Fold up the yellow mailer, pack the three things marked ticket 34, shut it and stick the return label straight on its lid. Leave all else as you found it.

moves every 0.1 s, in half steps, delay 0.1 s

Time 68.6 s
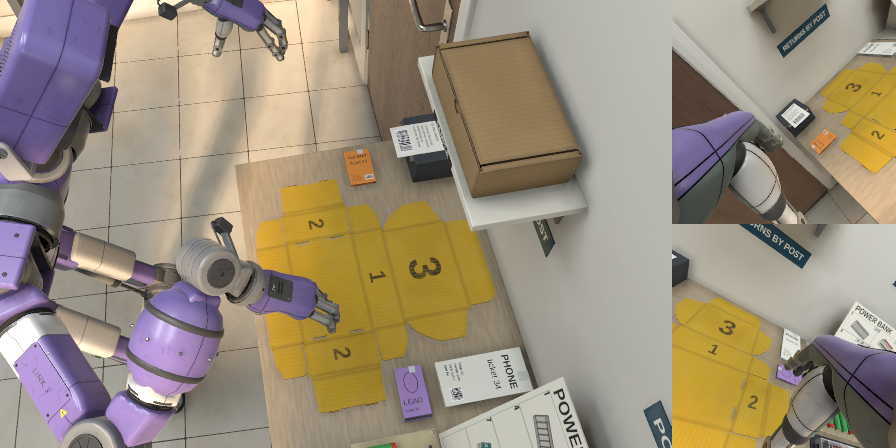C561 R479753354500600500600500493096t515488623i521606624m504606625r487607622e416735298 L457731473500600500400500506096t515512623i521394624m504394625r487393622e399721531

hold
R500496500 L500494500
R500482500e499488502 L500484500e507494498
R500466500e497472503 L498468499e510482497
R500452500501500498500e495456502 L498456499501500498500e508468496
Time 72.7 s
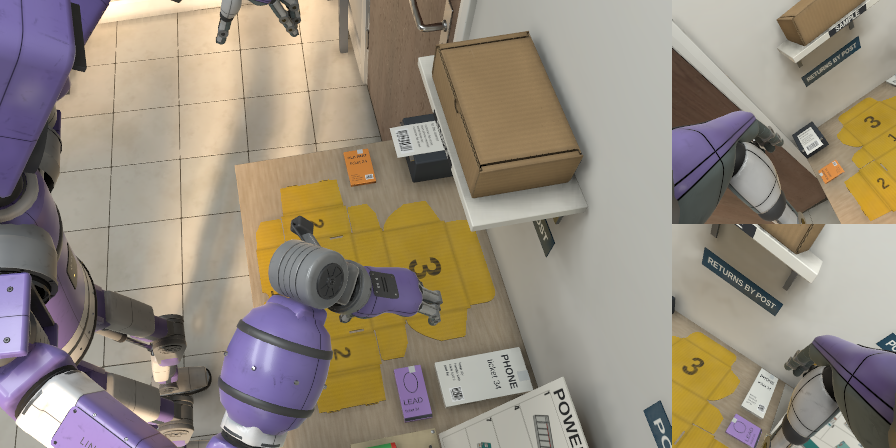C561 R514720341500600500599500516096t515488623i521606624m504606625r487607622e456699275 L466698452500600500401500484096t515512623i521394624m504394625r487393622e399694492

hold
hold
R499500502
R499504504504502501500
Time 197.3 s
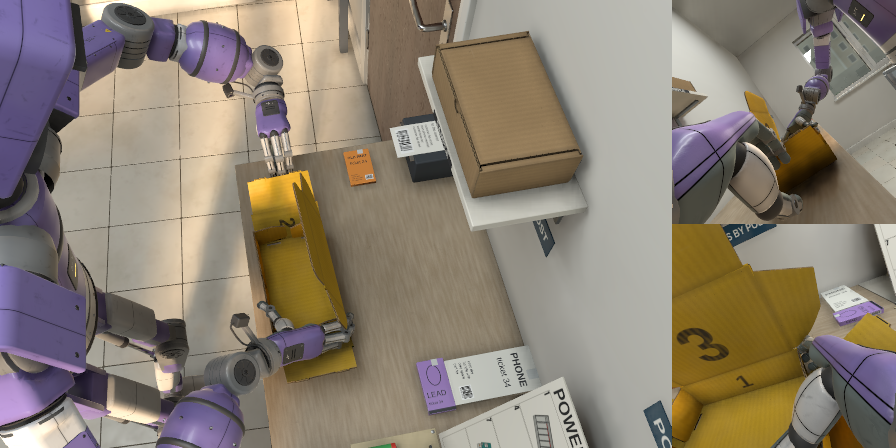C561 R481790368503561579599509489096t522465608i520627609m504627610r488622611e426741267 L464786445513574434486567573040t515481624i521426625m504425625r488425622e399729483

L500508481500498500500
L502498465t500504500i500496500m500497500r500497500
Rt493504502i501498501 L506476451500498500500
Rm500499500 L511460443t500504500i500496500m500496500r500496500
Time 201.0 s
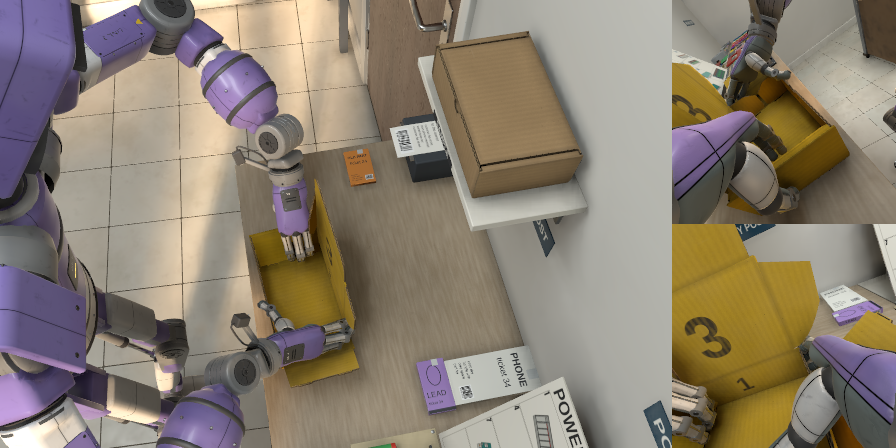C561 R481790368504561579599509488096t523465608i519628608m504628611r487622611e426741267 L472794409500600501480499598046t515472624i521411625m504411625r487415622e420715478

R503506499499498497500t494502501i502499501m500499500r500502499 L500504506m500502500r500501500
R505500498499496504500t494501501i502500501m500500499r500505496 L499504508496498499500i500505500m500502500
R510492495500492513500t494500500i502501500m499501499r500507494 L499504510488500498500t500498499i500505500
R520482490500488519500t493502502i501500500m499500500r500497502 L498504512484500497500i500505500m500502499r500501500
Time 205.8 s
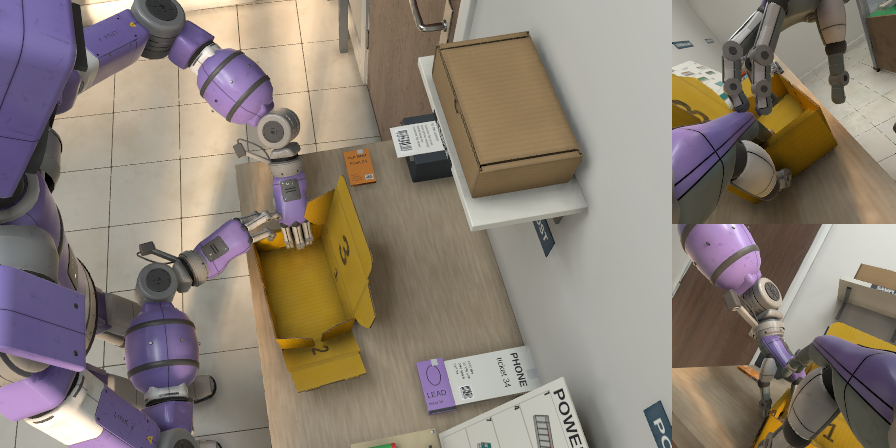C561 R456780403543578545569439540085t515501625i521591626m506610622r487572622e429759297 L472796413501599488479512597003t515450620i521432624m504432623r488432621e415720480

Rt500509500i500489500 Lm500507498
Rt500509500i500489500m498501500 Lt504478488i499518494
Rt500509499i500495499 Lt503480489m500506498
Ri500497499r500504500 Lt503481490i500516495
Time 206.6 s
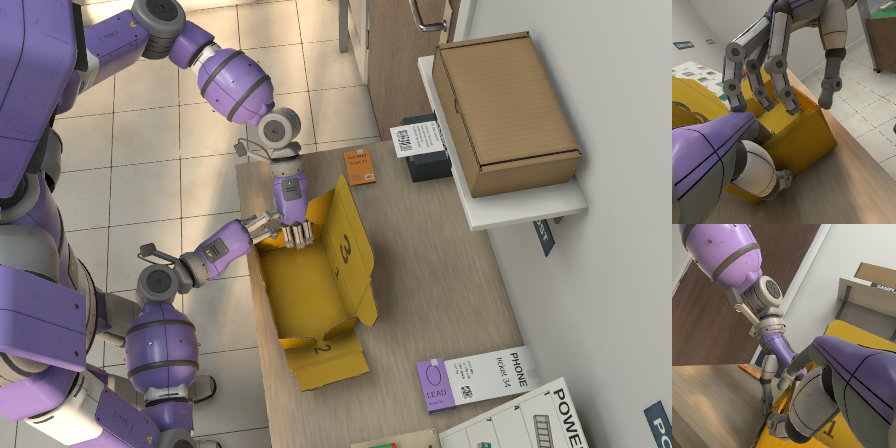C561 R456781403543578545569439540047t516529622i521565623m506617619r487584622e429759296 L472796413501599488479512597003t515451621i521432625m504433623r487434621e415720480

Rm498487506r500489500
Li500514496
Rt500497500m498486505 Lt502484493
Rm498485505
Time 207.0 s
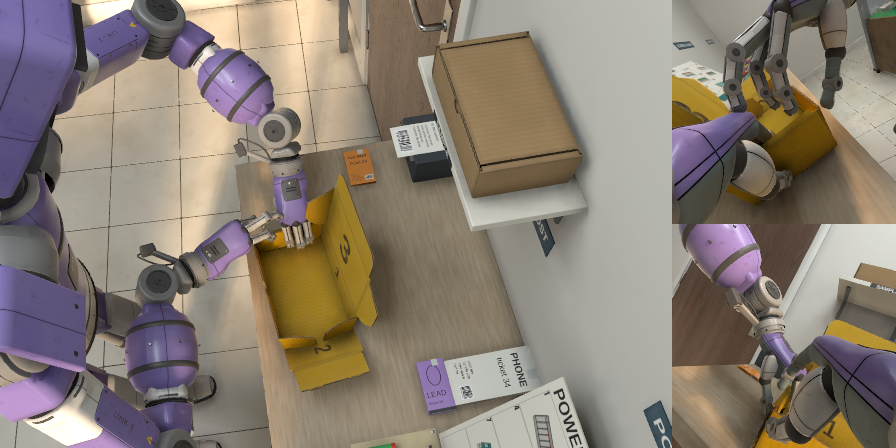C561 R456781403543578545569439539058t515520624i521571625m506616621r487573622e429759296 L472796413501599487479512597004t515451621i521432625m504432624r487434621e415720480

Rt500498500
Rt500498500 Lt502486493
Rt500498500 Lt502488494i499513496r501504499
Rt500498500m498486504 Lt501491496i499511497m501503499
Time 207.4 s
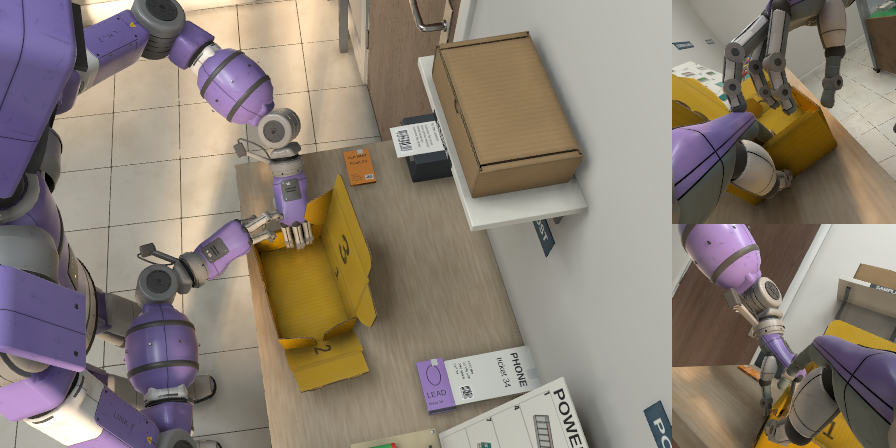C561 R456781403543578546569439539060t515518624i521571625m506615621r487572622e429759296 L472796413501599488479512597004t515451621i521432625m504432624r487434621e415720480

Rt500498500 Lt501492496i499510497r500503499
Rt500503500i500498500m498497501r500511500 Li500511497
Rt502520496i500489497m498492501r500514500 Lt501490496
Rt500501500i500501500m498495502r500498499 Lt502488495i500512496
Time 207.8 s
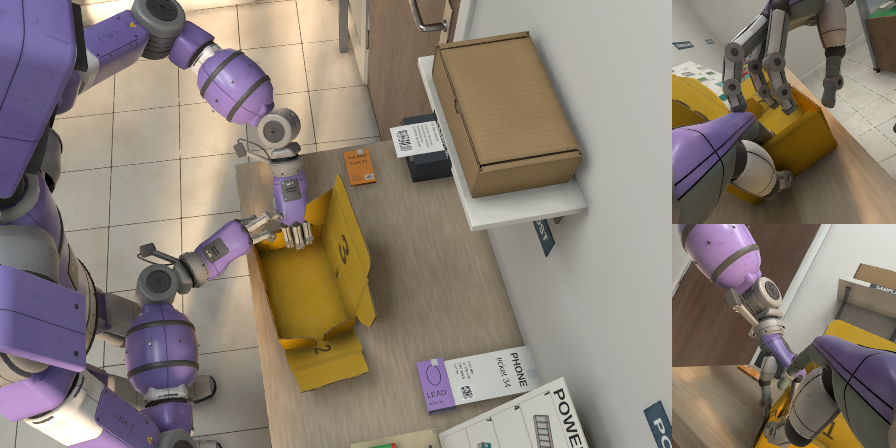C561 R456781403543578545569439539061t515517624i521571625m506615621r487575622e429759296 L472796412501599488479512597004t515452621i521432625m505432624r487434621e415720480

Rt500500501m498488506r500494499 Lt502487494i499513496m500504499
Rt499493502r500495500
Rt500496500m498486505r500496500 Lt502488495i500512497
Rt500498500m498484504
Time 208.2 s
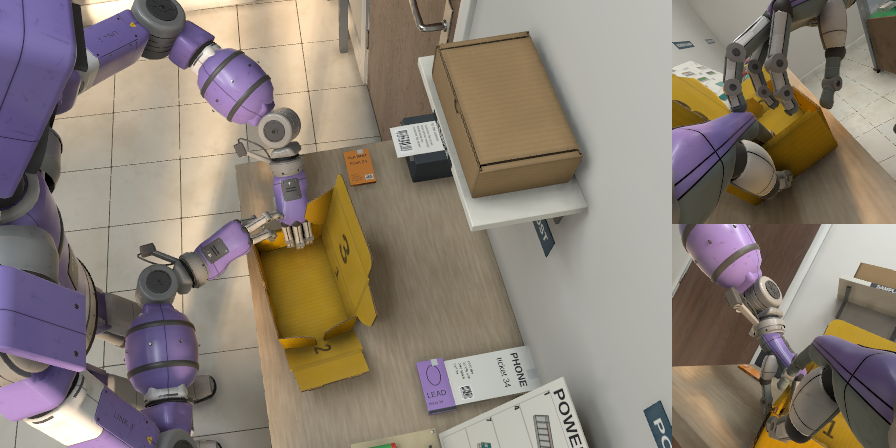C561 R456781403543578545569439539058t515521624i521571625m506616621r487576621e429759296 L472796413501599488479512597004t515452621i520433625m505433624r487434621e415720480

Rt500498500 Lt502489495m500503499
Rt500498500
Rt500498500m498487504 Lt501492497i499510497
Rt500498500m498487504
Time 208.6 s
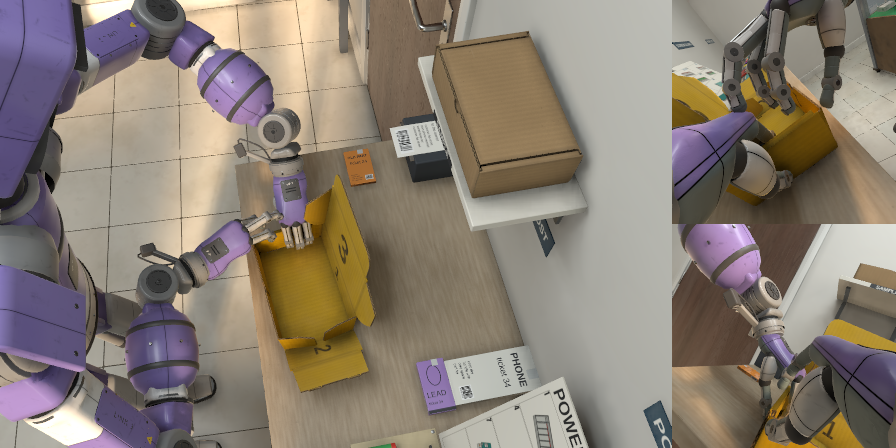C561 R456781403543578545569439539061t515518624i521572625m506614621r487572622e429759296 L472796413501599488479512597004t515452622i521433625m504433624r487434621e415720480

Rt500498500 Lt501493497
Rm498490503 Lt501493498i500509498m500502500
Rt501515497i500491498m498494501r500514500 Lt501494498i500508498
Rt503531492i500483495m498489502 Lr501502500
Rt504540486i500478493m498484503 L498490495t501495498i500507498
Rt499490502i500509502m498493504r500494500 Lt501497499i500506499m500501500
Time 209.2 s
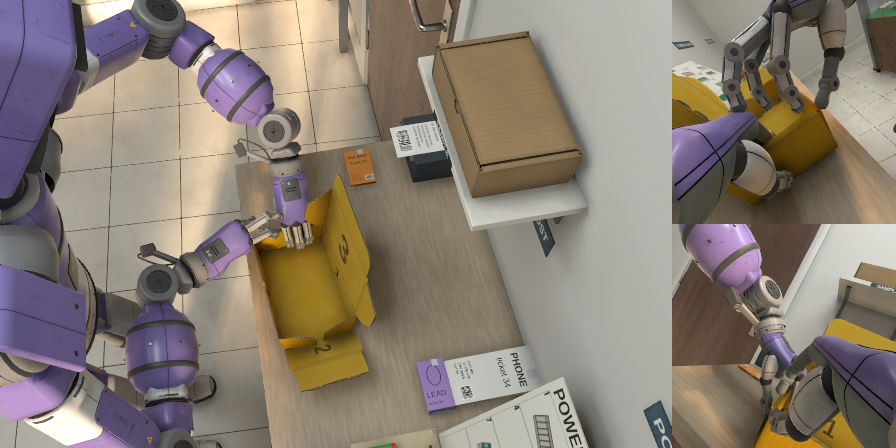C561 R456781403543578545569439540039t516534621i521559622m506617619r487585622e429759296 L472796413501599488479512597005t515453622i521433625m504433624r488434621e415720480

Rm498488506r500488500 Lt501498499i500504499
Rm498489506r500488500 Lm499500500
Rm498487505r501495500 Lt500498500i500503499
Rm498487504r500498500 Lr500501500
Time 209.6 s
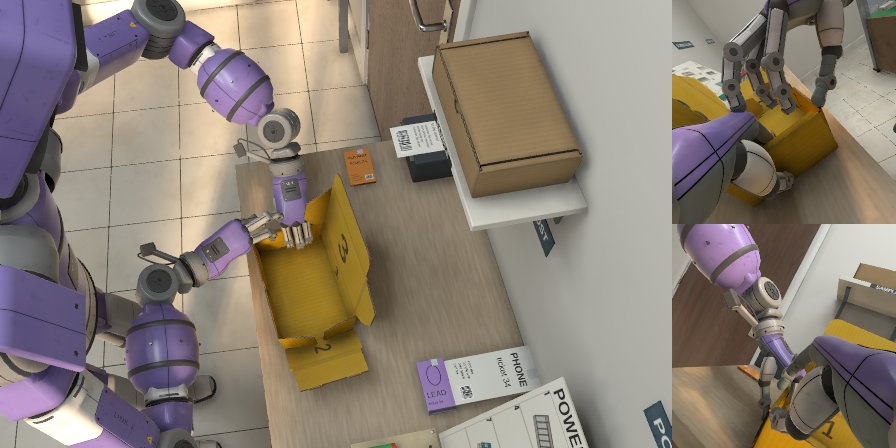C561 R456781403543578546569439539047t516531622i521571625m506614622r487574622e429759296 L472796413501599488479512597006t515454623i521433625m504433624r488434621e415720480

Rm498487503r500499500 Lt500497499m501500500
Lt500498499i500502499
Lt500499500i500502500
Lm500499501
Lt501498499
hold
Rt500504500i500493499m498497501r500514500 Lt500499500i500501500
Rt501519495i500484496m498492502 Lt500500501
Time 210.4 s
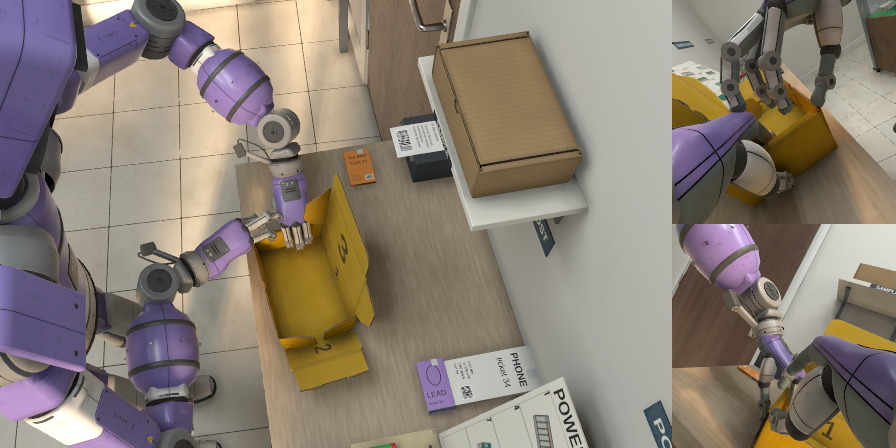C561 R456781403543578545569439539047t516530622i521572625m506612622r487573622e429759296 L472796413501599488479512597008t515455623i521433625m504431625r488434622e415720480

Rt503531486i499477492m499486502 Lt500501501r499500500
Rt503527487i499484494m498482504r500502500
Rt502514493i500492497m498481505r500498500
R503514499t499472509i501514504m498497503r500495500 Li500501500
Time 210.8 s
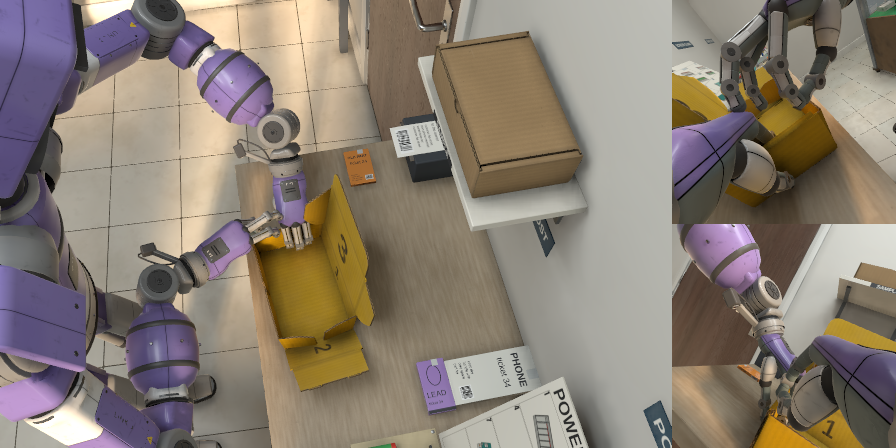C561 R456781403543578545569439540020t516550616i520558622m506613620r487585622e429759296 L472796412501599488479512597009t515456624i521432625m504431625r487434622e415720480

R499502497t499471509i501515504m498492505r500490500
R490492492i500513503m498489505r500489500
R474486483496496507500m498487504r500495500 Li501500500
R460490474496492505500m499486502r500496500
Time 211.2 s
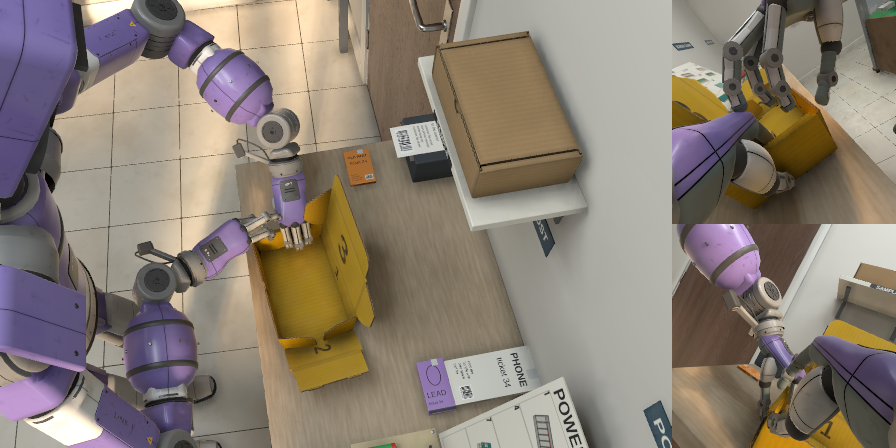C561 R455779402542579544570441540052t515524624i521572626m504610624r487575622e429759296 L472796412502599488479512597010t515456624i521432626m504431625r487434622e415719480

R463496473499490504500m500489501e496488467
R471500480499492502500m500488500e498488474
R487500489m500488500
Rm500488500 Li499501500
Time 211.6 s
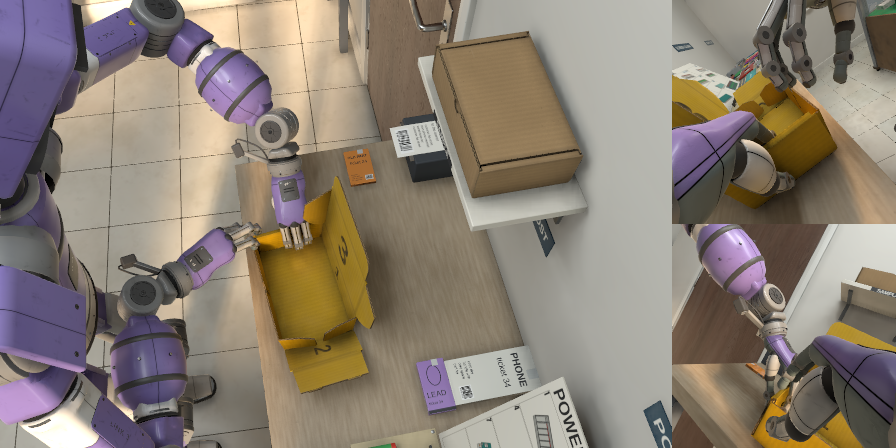C561 R448778397538580546568442545046t515522625i521572626m504592625r487572622e428757290 L472795412503599488480512597010t515456624i522432626m504431625r487434622e415719481

R500502500m500488500
Rm500488500
hold
Rt501513497i500493498m500499499
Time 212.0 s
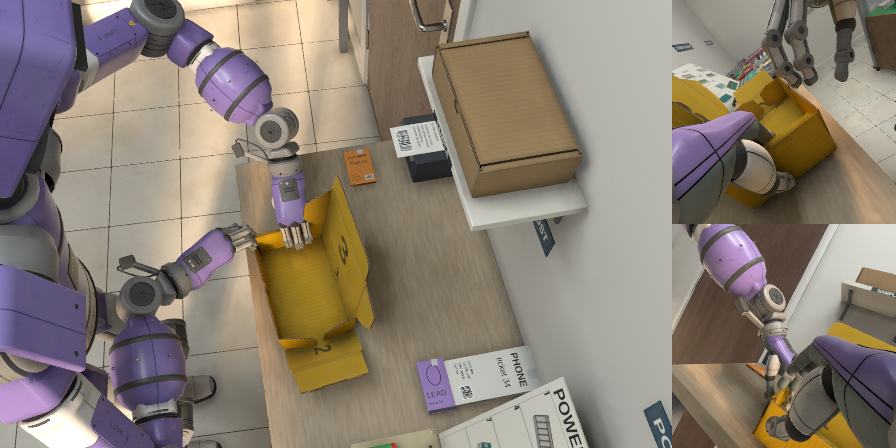C561 R448778397538580546568442545038t515522625i521572626m504577625r487572622e427757290 L472795412503599488480512597010t515456624i521432626m504431625r487434622e415719480

Rt500500499i501500500m500498500
Rt500498500i500501500m500496500
hold
hold
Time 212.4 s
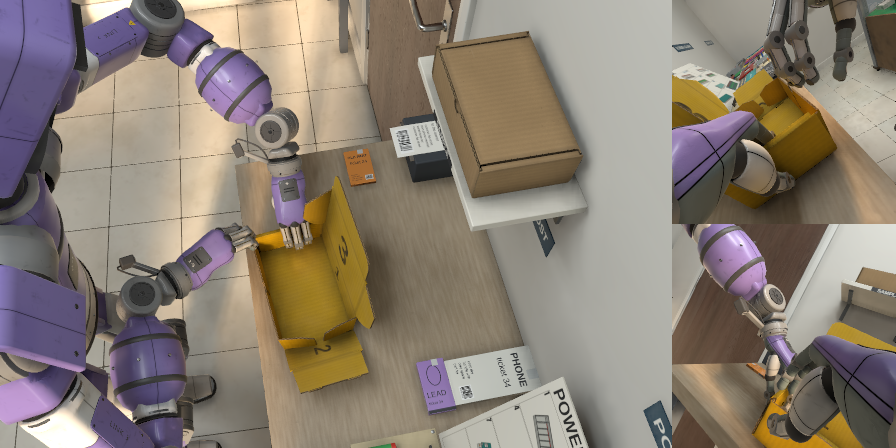C561 R448779397538580546568442545034t515524624i521571625m504573625r487572622e428757290 L472795412503599488480512597010t515456624i521432626m504431625r487434622e415719480

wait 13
R498500499
hold
hold
hold
R511502504
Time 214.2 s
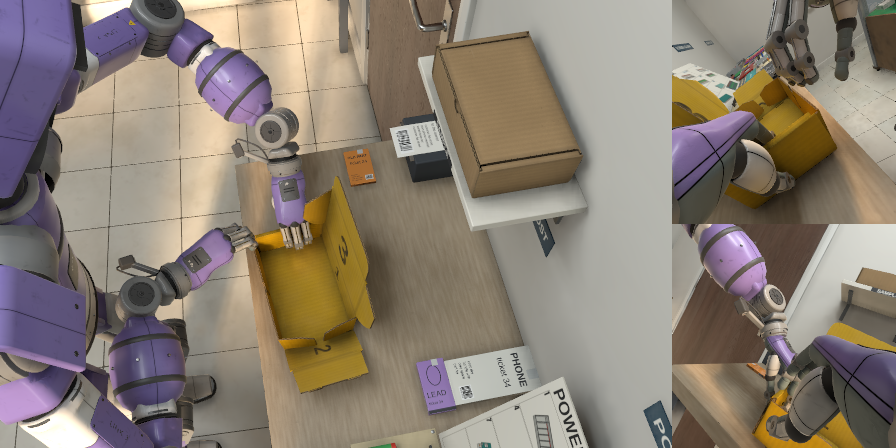C561 R447778397538580546568442545035t515522624i521571625m504572625r487572622e427757290 L472795412503599488480512597010t515456624i521432626m504431625r487434622e415719480

R525506508
R542512512
R550518515 Lt500498499i500501499
R537526510 L501500496t501493497i500504498m500502499r500501500
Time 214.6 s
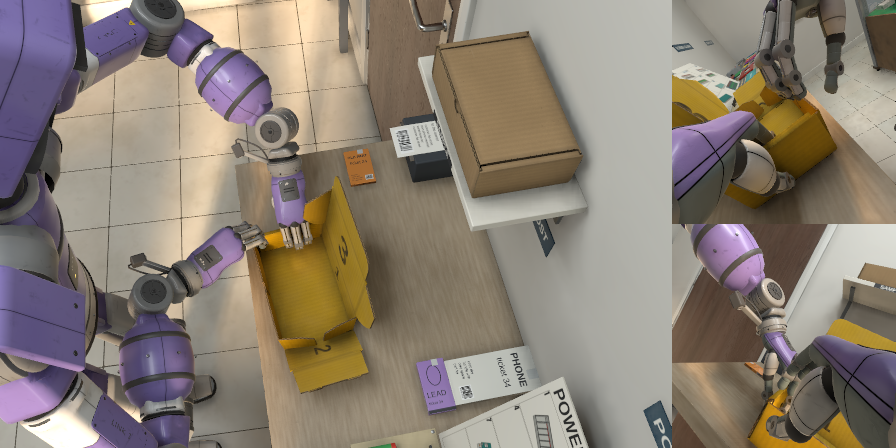C561 R453780399538581546568442545035t515522624i521571625m504572625r487572622e429757291 L472795412503599488480512597010t515456624i521432626m504431625r487434622e415719480

R515534505e502502505 L501500492t501487495i500508498m500504499r501502499
R501534498e497504503 L501500490t502484493i500510498m500505499r501503499
R501528498e496504501 L501500490i500510498
R501528496e493504502 L503498492
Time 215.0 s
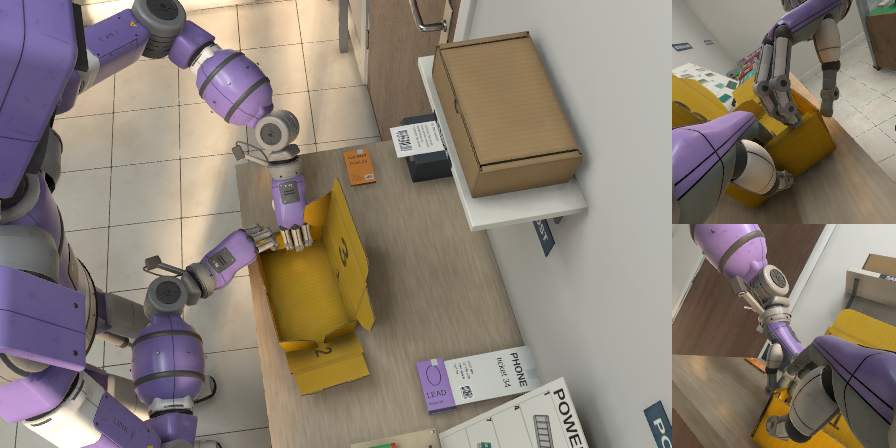C561 R456786400538580546568442545035t515522624i521573625m504572625r487572622e430757292 L472796411503599489480512597005t515454623i521434625m504434625r488435621e415719480

R501528496497502501500i500498500e493502502 L499498496t503482492i500510497m500503498r500503499
R499530496i500496500 L501500498t503481491i499511496m500504498
R501532496i500493500 Lt503479490i499512496
Ri499490499
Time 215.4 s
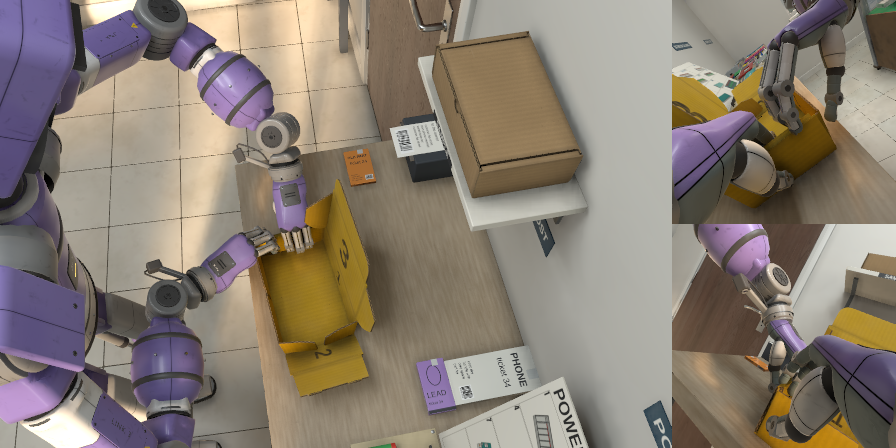C561 R457789400539579547567441544039t515522624i523580626m504572625r487572622e429757292 L472796410503599489480512597004t515454623i520434625m504434624r488435621e416719479

Ri497488499 Lt502486494i500508498m500503499r500502500
Ri497487499 Lt501496498i500503499m500501499r500501500
R501510498i497486498 Lt500501500i501500500m500499500r500499500
Ri496485498m501502501 Lt500502500i500499500m500499500r500498500
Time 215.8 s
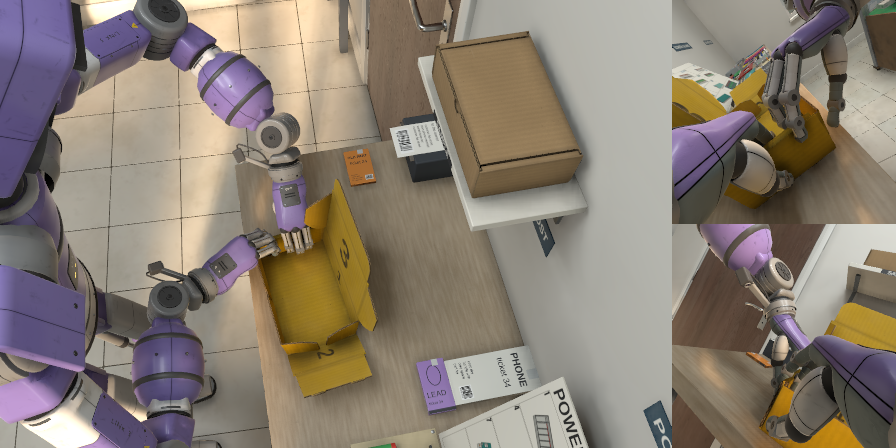C561 R457790400539580546568441544037t515522624i523578626m503570624r487572622e429757292 L472796410503599489480512597006t515454623i520433625m504434624r488435621e416720479

Ri496484497m502503501 L499498502m500499500
Ri496484497m502503502
Ri496483497
Ri496482497m502504502
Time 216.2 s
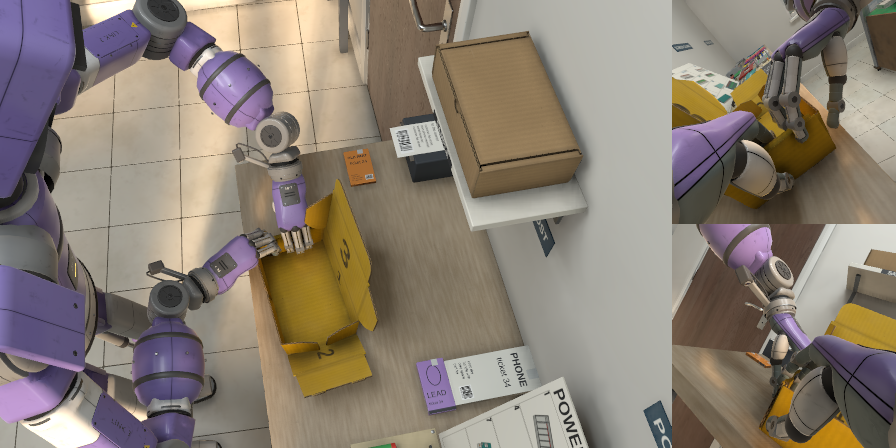C561 R457790400539580546568441544036t515522624i523576626m503570625r487572622e429757292 L472796410503599488480512597009t515456623i520431625m504432625r487433621e416719479

Ri496482496m503505502
Ri496481496
Ri496480495m503506502 Li500502499r500500499
Ri495480495
Ri495479495m504507502
Ri495479495m504508503 L500498500
Ri496478495
Ri496477494m505509503
Li500503500r500500501
R499506497i496476494m505510503
R499498497499500502500i496475494
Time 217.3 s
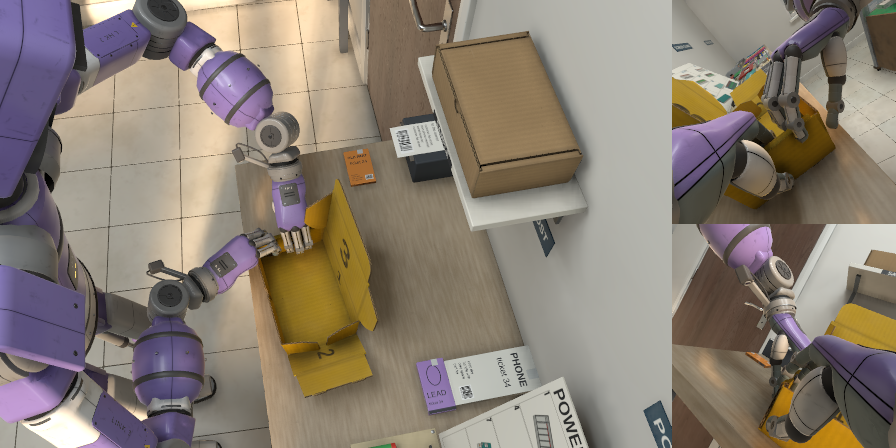C561 R457790400539580545568441545035t515522624i523575626m503569624r487572622e429758292 L472796410503599488480512597009t515455623i520432625m504432625r487433621e416719480

R499484496m506511503 Lt500501501i501499500m500504501r500504500
R498472495500498500500i496477493m506513503 Li501498500r500505500
R496466492502494501500m506515504 Lt500503500m500504500r500505500
R495472490501492503500m506517504 Lt500501500m500505500r500505500
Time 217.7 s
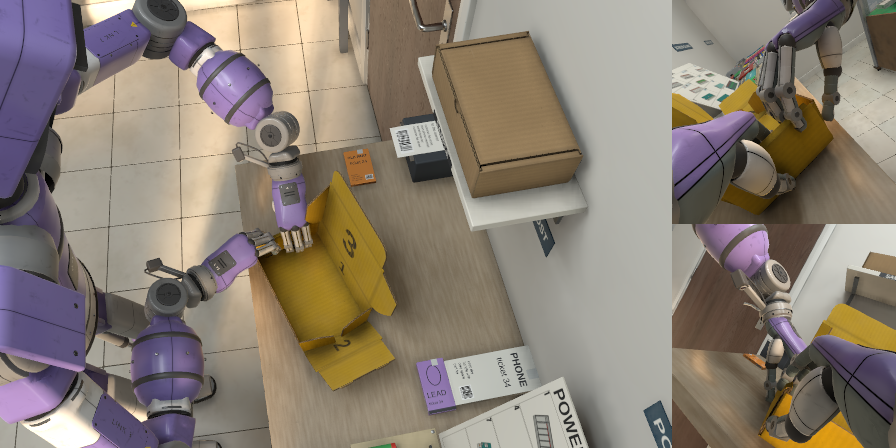C561 R457787399539581545568442545030t515522624i521569625m504566624r487572622e429757292 L472795410503599488480512597010t515458625i521431625m504435626r487437621e416719480

R494480492i497482494m507518504 Lm500505500r500505500
R497486497i496483494m507519503 Lt499500500i499499500m500505500r500505500
Ri496484494m507520503 Lm500505500r500505500
Ri496484495m508521503 Lm500505500r500505500
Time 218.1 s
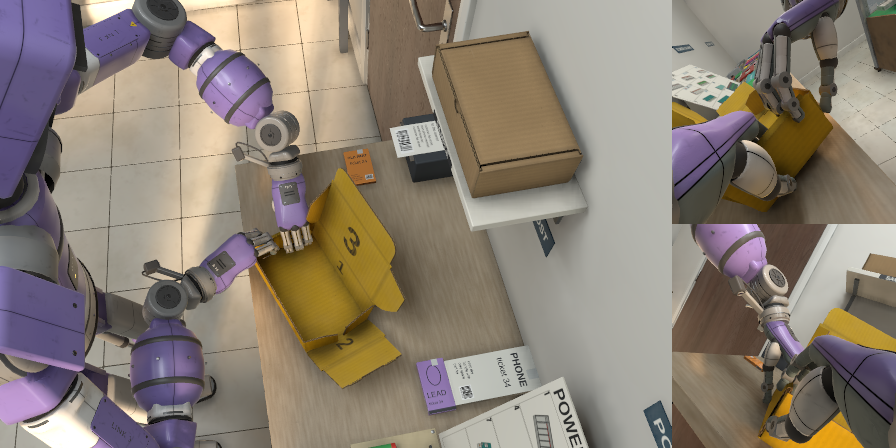C561 R457784398537581545568443547031t515522624i521569625m504567624r487572622e430755289 L472795410503599488480513597010t516460625i521429625m504440625r487443622e416719480

R497494501i496484495m508522503 Lt500495498i500501500m500501499r500496500
Ri496484495m508522503 Lt501485495i500507499m500503499
Ri496484495m509523503 Lt502476490i500512497m500505497
R499496502i496485495 L499510502t502475489i500514497m500507497
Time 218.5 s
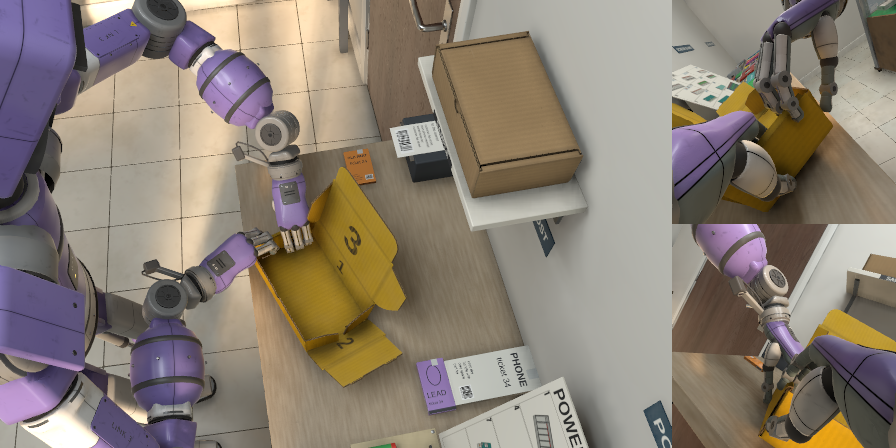C561 R456784398537581545568443547032t515522624i521570625m504568624r487572622e431755289 L472795410503599488480513597008t516458624i521429625m504441625r487440622e416719480

R499500504503502499500m509524503 L504512501i500514497
R501504511501510496500m510525503e494514519 L508512501i500510498m501509496r500501500
R501510515500518494500i496484496e486526535 L510512501t501477489i500509498
R503516522501524492500i496484496m510525503 L514512503
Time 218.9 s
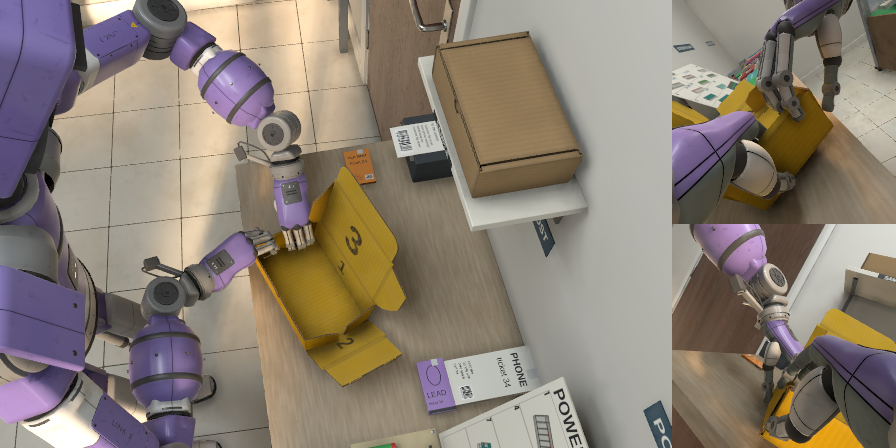C561 R457785399540581542569443544034t515522624i521571625m504569624r487572622e430756291 L473795410503599488480513597004t516457624i521434624m504440625r487440622e416719479

R504520527501528490500 L516514501500500500500
R505520529502528488500m511520502 L519510500
R504518527501524490500m511516501 L518508498i500506498
R503516522501518492500i497488496m511512500 L514506496
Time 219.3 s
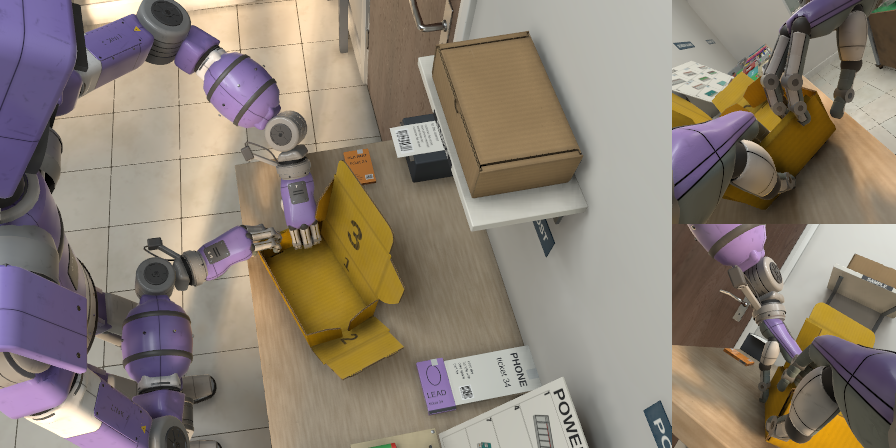C561 R459788403554578533572438529038t515522624i520567625m503582627r487572622e424764302 L477798412504599488479513597004t516457624i521436624m504441625r487440622e417721478

R501512515499512496500i497492497m511506500 L511504498
R499510510499506497500i498498499m508499500 L510506497500502500500t500475488i500505499m500506498
R498508506i499502501m506493500 L507512498
R497506501i501507502m501489500 L505514498
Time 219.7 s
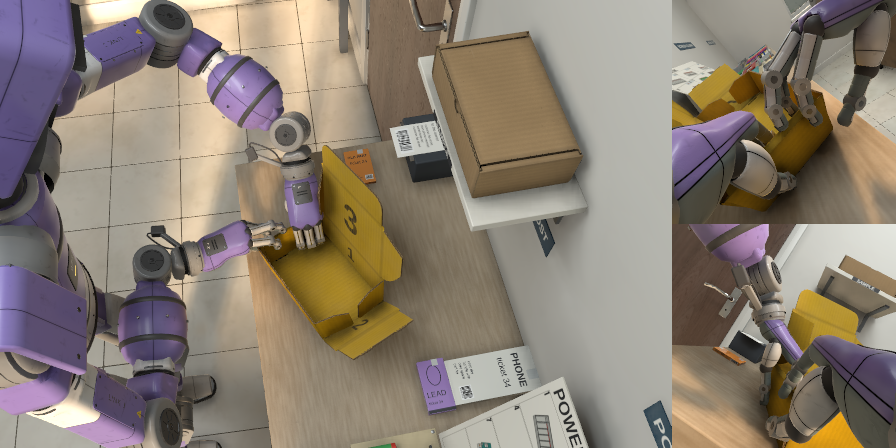C561 R459789406559575528572435522039t515522624i516559622m513592627r487572622e419767310 L478798412504599487480513597003t517457624i521436624m504442624r487440622e418722477

R496496499i503511503m493486499
R492488497i503510502m492487498 Lt499478490i499508498m501509497
R490484499i503506501r501499499e503498497
R490482499i502503501m497494499e504498499 L501512498
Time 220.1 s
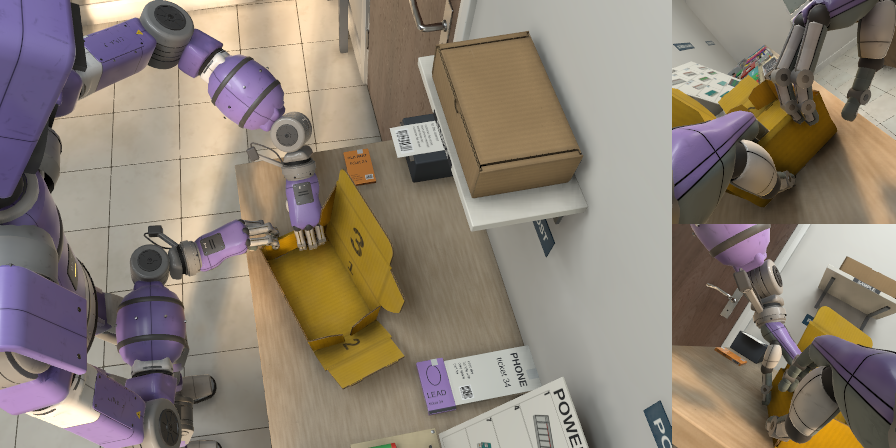C561 R458788405559576528573435523036t515522624i519570625m506575626r487573622e419767310 L479798412504599488481513597003t517456624i521435624m504440624r487440622e419722476

R488478498m498496499
R490478499
R494478498m499500500
R500482500m500501500
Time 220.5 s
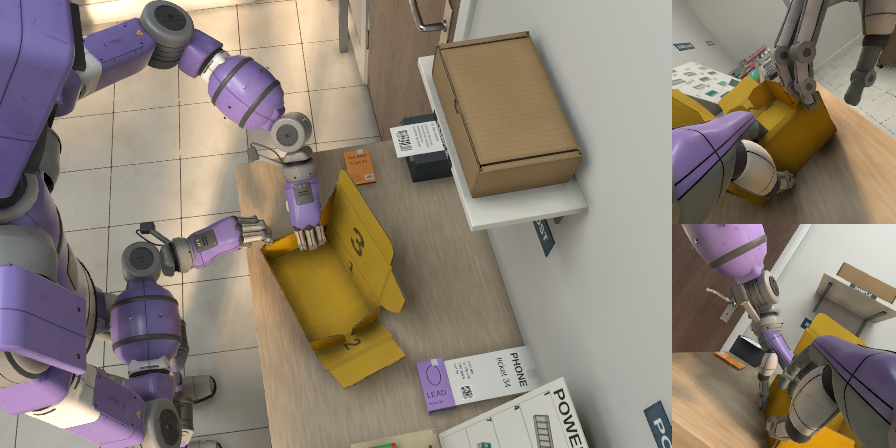C561 R456784405559576528573435523035t515522624i521572626m504571625r488572621e419767310 L479798412504599488481513597003t517455624i521435624m504440625r487440622e419722476

hold
R502498501
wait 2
R503500499500498500500 L501506498
R503500497501496503500 L501502498t498479490i500508498m500510497
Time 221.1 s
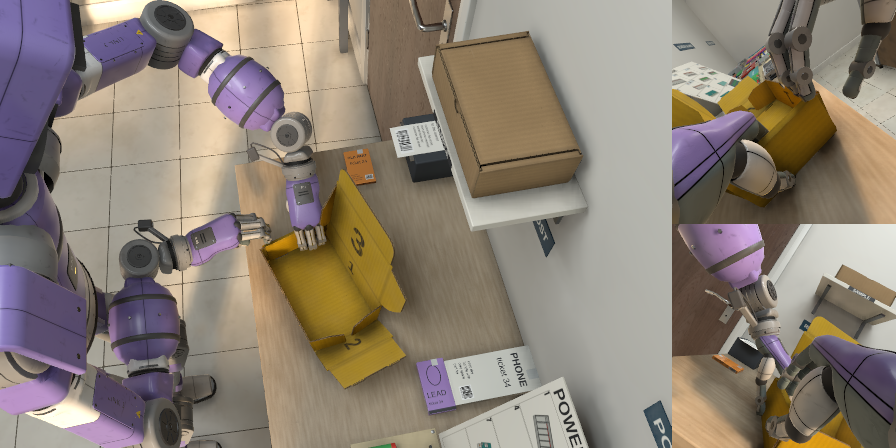C561 R455782405559576528573435523035t515522624i521572626m504572625r488572621e419767310 L479798412504599488481513597003t517455624i521435624m504439625r487440622e419722476

R504500495501494503500 L500500500499504502500
R504498495501490504500 L500498500499510502500
R504498493502486507500 L499500502499516502500
R507498492502484507500 L499500502502520501500
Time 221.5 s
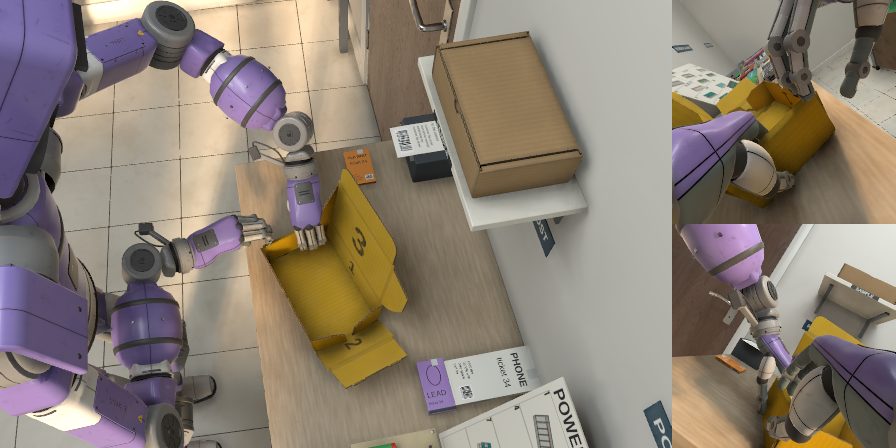C561 R456782404556577531573437526035t515522624i521572626m504572625r488572621e421766307 L479798412503599487484513598003t516455624i521434625m504440625r487441622e419722476

R508500490502482507500 L499502502502524501500
R508500490501482509500 L502502501500526500500
R507498492501484509500e527478469 L503502499499522502500
R506498494502488507500e524482474 L501500498499516502500
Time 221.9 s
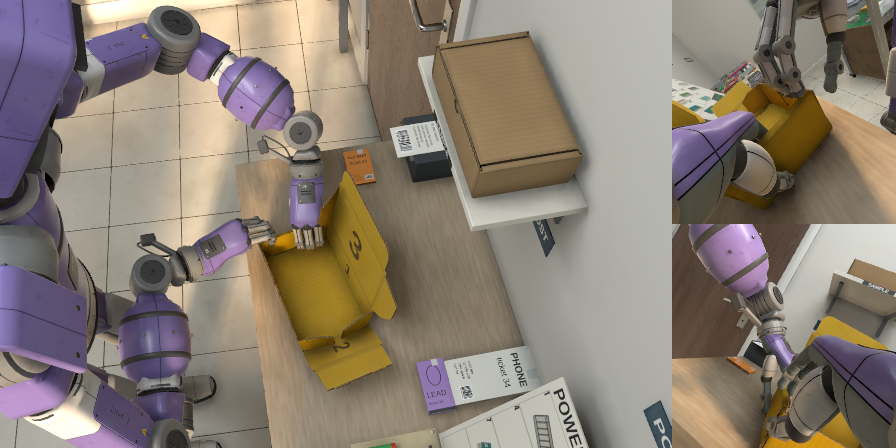C561 R457782403547579538573440534035t515522624i521572626m504572625r488572621e425762300 L479798412502599487499513599003t516455624i521434625m504440625r487441622e422723473

R503500497503492503500 L500502500502510501500
R501502496501494503500 L500502500502508501500
hold
hold
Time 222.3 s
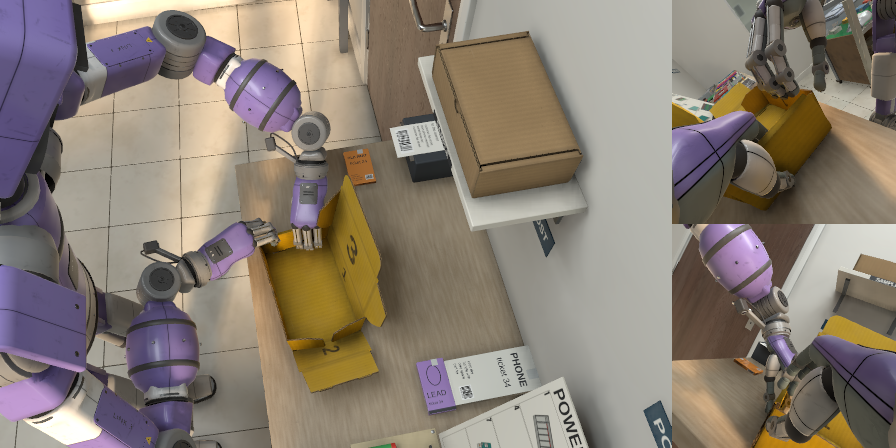C561 R457782402542580542572442539035t515522624i521572626m504572625r488572621e428760296 L479798412500599487508513599003t516455624i521434625m504440625r487440622e425724471

hold
R505502498500496500500 Lt497480490r500501499
R508506494500492500500
R515512488500488500500 L500502500
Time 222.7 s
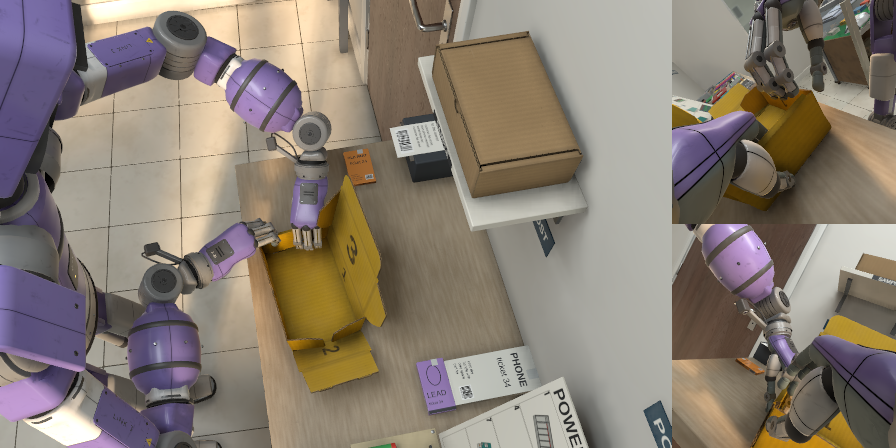C561 R458782402541581543571443540035t515522624i521572626m504572625r488572621e429759296 L479798412500599487508513599003t516456624i521434625m504440625r487441621e425724471

R515516488500484500500 L500504500
R512518489500488500500 L500506500
R506518494
R501520498 L500506500
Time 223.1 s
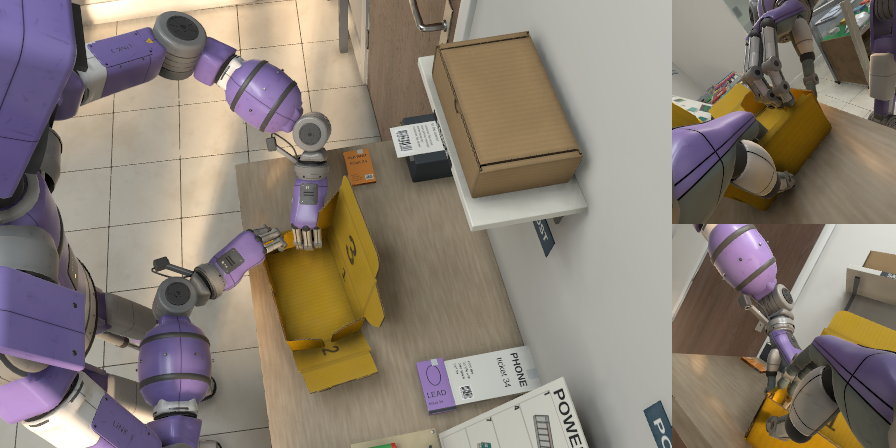C561 R460785399537581546568443546035t515522624i521572626m504572625r488572621e431755291 L479798412500599487509513599004t516456624i521434625m504441625r487442621e425724471

R501520498
R503526499
R504530499i500496499
R504534499497500503500e503502503
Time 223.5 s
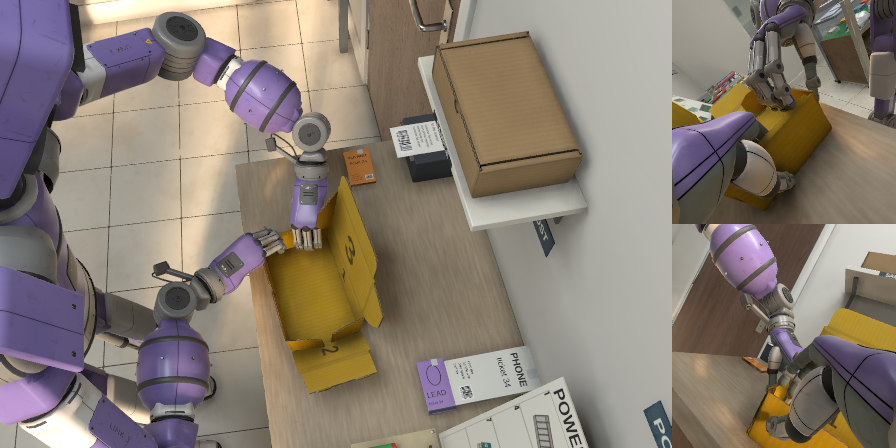C561 R460787399538579548566441545038t515522624i521577626m504572625r488572621e430756290 L479798412501599487508513599004t516456624i521434625m503441625r487442621e425724471

R504536499i500491499
Ri500488499 Lt496479490m501508497r500499501
Ri499485499 Lt497484493i500507498m501506498
Ri499482499 Lt499495498i500502499m500502499r500499500
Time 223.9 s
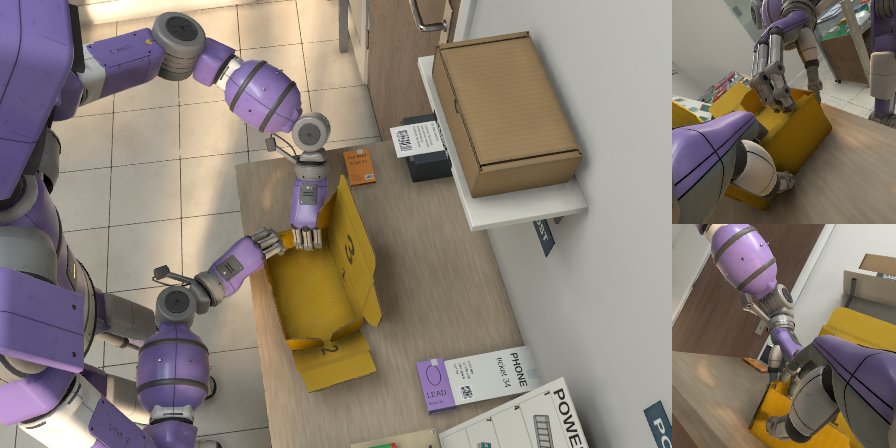C561 R460788399539578549565439545040t515522624i522582625m504572625r488572621e429756289 L479798412501599487508513599004t516456624i520434625m503441625r487441621e425724471

R506530502i498481499 Lt500501500i500499500m500499500r500500499
Ri498479499 Lt500501500i500499500m500499500r500499499
Ri498478498 Lt500502500i500498500m500498500r500498500
Ri499476497 Lt500503500i500498500m500497500r500497500
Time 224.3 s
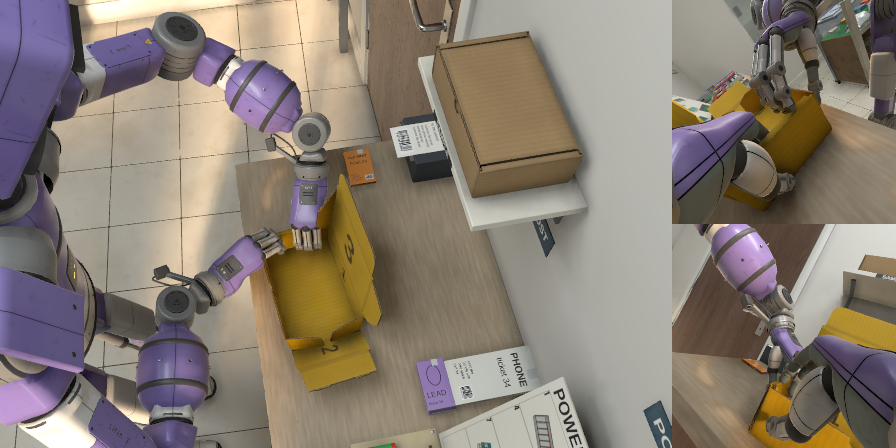C561 R460788399539577550565438544039t515522624i521580626m504572625r488572621e429756289 L479798412500599487508513599006t516457624i520432625m503439625r487440620e425724471

Ri499475496 Lt500504500i500497500m500497500r500497500
Ri499474495 Lm500497500r500497500
Ri499473495 Lt501504501i500499500
Ri499472494 Lt501504501i500502500
